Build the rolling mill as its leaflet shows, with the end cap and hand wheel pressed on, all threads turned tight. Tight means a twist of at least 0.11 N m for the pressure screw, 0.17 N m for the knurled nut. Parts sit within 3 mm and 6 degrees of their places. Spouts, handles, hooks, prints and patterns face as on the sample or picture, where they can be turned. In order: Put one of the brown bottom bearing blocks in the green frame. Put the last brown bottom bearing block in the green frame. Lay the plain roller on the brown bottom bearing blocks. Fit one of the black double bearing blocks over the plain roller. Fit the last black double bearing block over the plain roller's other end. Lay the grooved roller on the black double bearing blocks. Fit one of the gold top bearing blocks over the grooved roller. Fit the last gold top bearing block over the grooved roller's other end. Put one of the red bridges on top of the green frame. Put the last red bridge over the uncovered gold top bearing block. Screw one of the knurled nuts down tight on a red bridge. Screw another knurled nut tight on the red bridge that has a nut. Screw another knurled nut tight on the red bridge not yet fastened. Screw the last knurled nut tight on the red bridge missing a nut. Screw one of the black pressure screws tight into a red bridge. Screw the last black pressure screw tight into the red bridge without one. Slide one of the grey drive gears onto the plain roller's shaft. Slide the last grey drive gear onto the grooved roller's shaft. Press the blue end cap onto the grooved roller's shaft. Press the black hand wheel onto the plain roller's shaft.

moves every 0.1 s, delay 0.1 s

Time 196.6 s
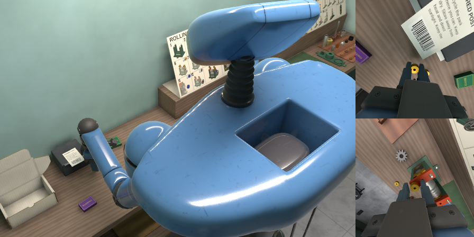C542 R580770617500600500466500594030e573730540 L412796503500600500506500600019e455754438

R500500500500449500500
R500499500500449500500
R500499500500461500500
R500499500500481500500
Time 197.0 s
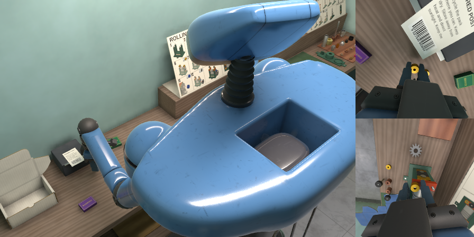C542 R580770617500600500409501542030e573730540 L412796503500600500506500600019e455754438

hold
hold
R500500499500501501469
hold
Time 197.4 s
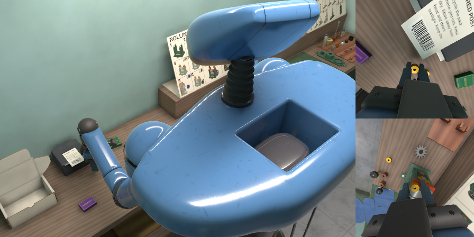C542 R580770617501600500404501527030e573730540 L412796503500600500506500600019e455754438

R501500500500500500500
hold
hold
hold
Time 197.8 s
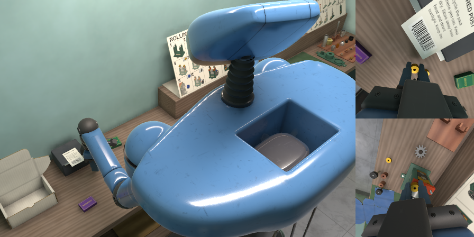C542 R580770617500600500404500527019e573730540 L412796503500600500506500600019e455754438

R500499499500504500500
R500499499500522500500
R500499499500541500500
R500499499500549500500
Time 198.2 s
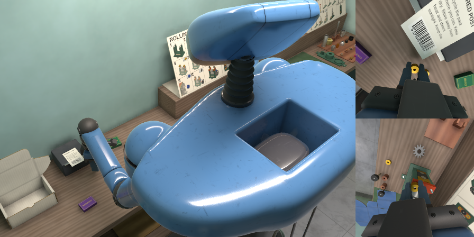C542 R580770617500600500409500541019e573730539 L412796503500600500506500600019e455754438

R500499499500551500500
R500499500500552499500
R500499500500552500500
R500499500500551500500
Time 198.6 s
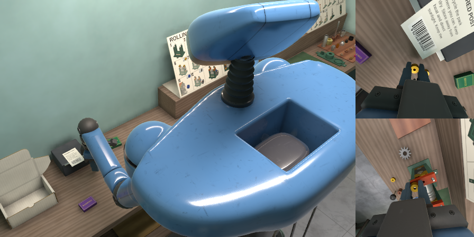C542 R580770617500600500463500593019e573730539 L412796503500600500506500600019e455754438

R500499500500551500500
R500499500500552500500
R500499500500551500500
R500499500500551500500
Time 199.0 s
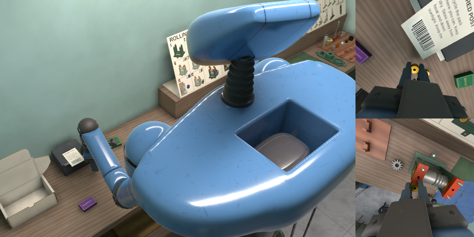C542 R580770617500600500540500592019e573730539 L412796503500600500506500600019e455754438

R500499500500552500500
R500499500500552500500
R500499500500551500500
R500499500500551500500
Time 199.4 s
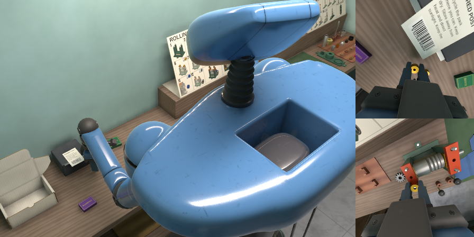C542 R580770617500600500593500536019e573731539 L412796503500600500506500600019e455754438

R500499500500551500500
R500499500500552500500
R500499500500552500500
R500499500500551500500
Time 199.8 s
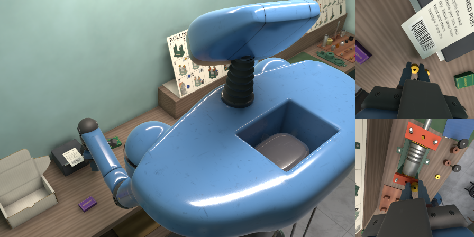C542 R580770617500600500591500459019e573731539 L412796503500600500506500600019e455754438

R501499500500551500500
R501499500500551500500
R501499500500552500500
R501499500500552500500
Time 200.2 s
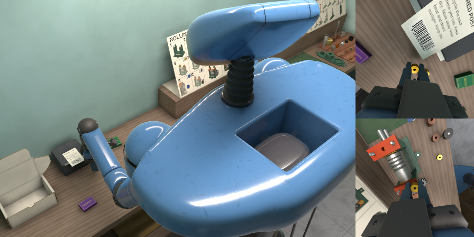C542 R580770617500600500536500407019e573731539 L412796503500600500506500600019e455754438

R501499500500551500500
R500498500500551500500
R500498500500552500500
R501498500500551500500
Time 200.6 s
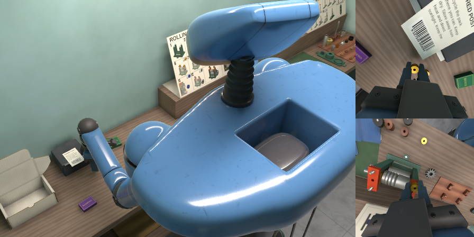C542 R580770617500600500458500409019e573730539 L412796503500600500506500600019e455754438

R501498500500551500500
R501498499500552500500
R501498499500548500500
R500498499500529500500
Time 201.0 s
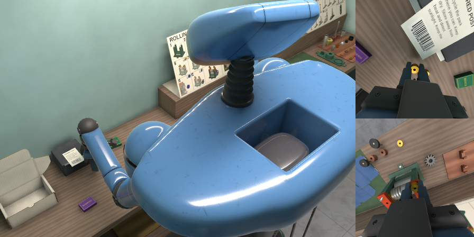C542 R580770617500600500406500466019e573730539 L412796503500600500506500600019e455754438

R500498499500510500500
hold
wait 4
R501497498
hold
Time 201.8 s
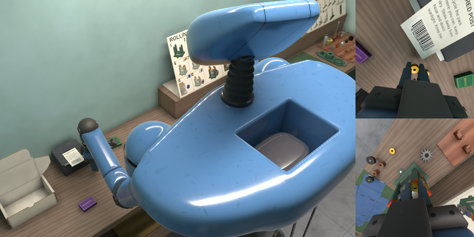C542 R580770617500600500400500491019e573730539 L412796503500600500506500600019e455754438

hold
R500497498500500500512
hold
hold
hold
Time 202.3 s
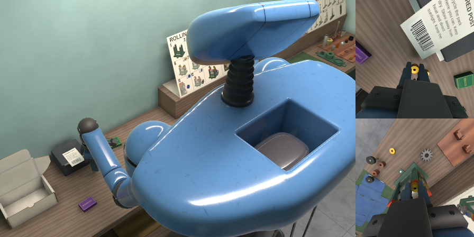C542 R580770617500600500400500491019e573731539 L412796503500600500506500600019e455754438

hold
R500500500
R500500501500488500500
R500500500500467500500
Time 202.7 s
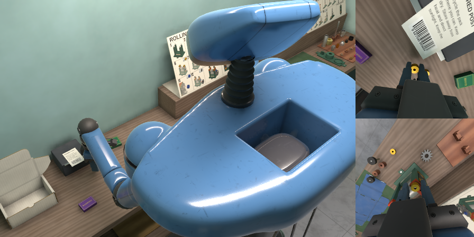C542 R580769616500600500400500491031e573730539 L412796503500600500506500600019e455754438

R500500499500454500500
R500500499500450500500
R500499500500448500500
R500499500500448500500
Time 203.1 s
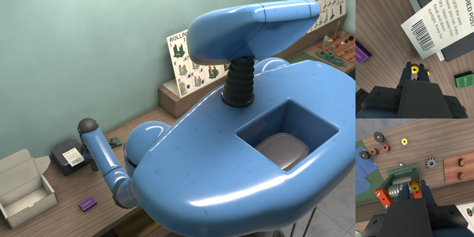C542 R580769616500600500424500435031e573731539 L412796503500600500506500600019e455754438

R500500500500449500500
R500500500500449500500
R500500500500449500500
R500499499500449500500
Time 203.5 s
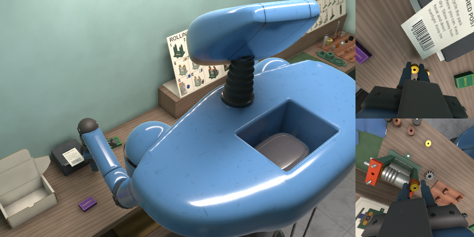C542 R580769617500600500493500400031e573731539 L412796503500600500506500600019e455754438

R500499499500448500500
R501500500500448500500
R501500500500449500500
R500499500499449500500
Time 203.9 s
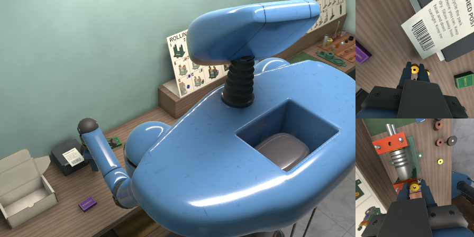C542 R580769616500600500566500425031e573731539 L412796503500600500506500600019e455754438

R500499499499449500500
R500500499500449500500
R500500500500449500500
R500499500500449500500
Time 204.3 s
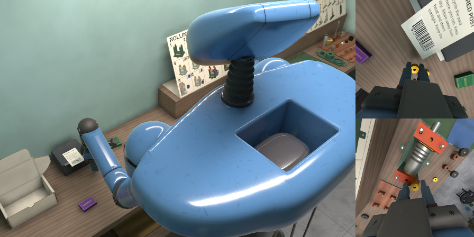C542 R580769616500600500600500494031e573731539 L412796503500600500506500600019e455754438

R500499500500448500500
R500500500500448500500
R500500500500449500500
R500499499500449500500
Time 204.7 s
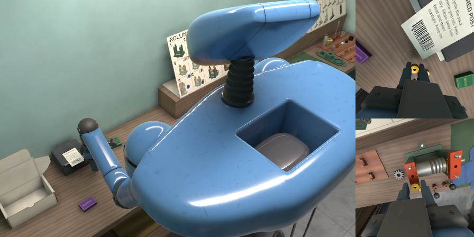C542 R580769616500600500574500567031e573730539 L412796503500600500506500600019e455754438

R500499499500449500500
R500500500500449500500
R500500500500449500500
R500500500500449500500
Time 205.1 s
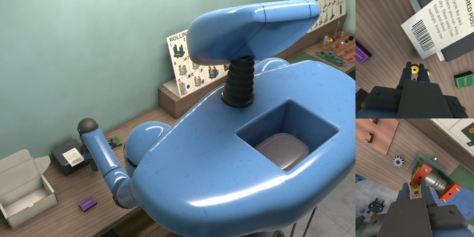C542 R580769616500600500505500600031e573731539 L412796503500600500506500600019e455754438

R500500500500448500500
R500499500500448500500
R500499499500449500500
R500500499500449500500
